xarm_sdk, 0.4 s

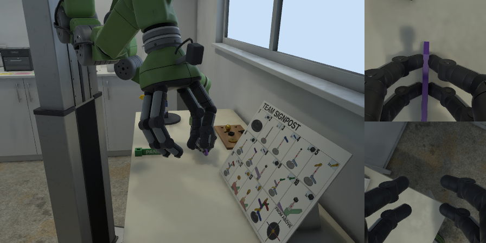R 409 -524 348, 27 -27 -93, -70 -71 0, 33, tips 19 -25 147, 18 25 147, -18 24 147, -18 -25 146. L 369 88 52, 14 -26 -96, -87 -50 1, 0, tips 18 8 146, 18 -7 146, -18 -8 146, -18 8 146. Base. Camera 487 -932 538, -19 92 -34, 98 20 0
right.set_servo_cartesian([408.8, -524.3, 348.1, 179.8, -22.1, -44.5])
right.set_gripper_position(224)
right.move_thumb(18.6, -24.6, 146.6)
right.move_index(18.4, 24.6, 146.8)
right.move_middle(-18.4, 24.5, 146.7)
right.move_ring(-18.4, -24.9, 146.5)
left.set_servo_cartesian([368.7, 87.6, 51.5, 179.5, -17.1, -60.0])
left.set_gripper_position(0)
left.move_thumb(18.4, 8.2, 145.6)
left.move_index(18.4, -7.4, 146.3)
left.move_middle(-18.4, -7.5, 145.8)
left.move_ring(-18.4, 8.2, 145.8)
base.move(0.0, 0.0, 0.0)

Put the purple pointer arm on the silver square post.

right.set_servo_cartesian([408.8, -524.4, 348.0, 179.7, -22.2, -44.4])
right.set_gripper_position(227)
right.move_thumb(18.6, -24.8, 146.5)
right.move_index(18.4, 25.0, 146.8)
right.move_middle(-18.4, 24.7, 146.4)
right.move_ring(-18.4, -25.0, 146.6)
left.set_servo_cartesian([424.2, 153.1, 69.7, 178.5, -15.2, -29.8])
left.move_thumb(18.4, -17.9, 128.6)
left.move_index(18.4, 31.6, 117.2)
left.move_middle(-18.4, 29.5, 118.8)
left.move_ring(-18.4, -29.9, 118.7)
